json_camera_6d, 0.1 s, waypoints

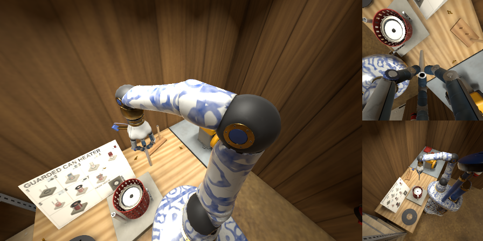R -163 114 540, -1 74 67, 51 -57 64, 10, tips 0 -14 147, 11 7 147, -12 6 147. Base. Camera 842, 0 -75 -67
{"arm": {"position": [-0.163, 0.114, 0.540], "rotation": [-0.863, -0.342, 0.372, 0.505, -0.573, 0.645], "gripper": 0.010, "thumb": [0.000, -0.014, 0.147], "index": [0.011, 0.007, 0.147], "middle": [-0.012, 0.006, 0.147]}, "base": [0.000, 0.000, 0.000]}

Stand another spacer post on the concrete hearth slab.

{"arm": {"position": [-0.154, 0.133, 0.491], "rotation": [-0.889, -0.308, 0.340, 0.458, -0.593, 0.662], "gripper": 0.000, "thumb": [0.000, -0.008, 0.144], "index": [0.000, 0.002, 0.142], "middle": [0.000, 0.001, 0.141]}, "base": [0.000, 0.000, 0.000]}
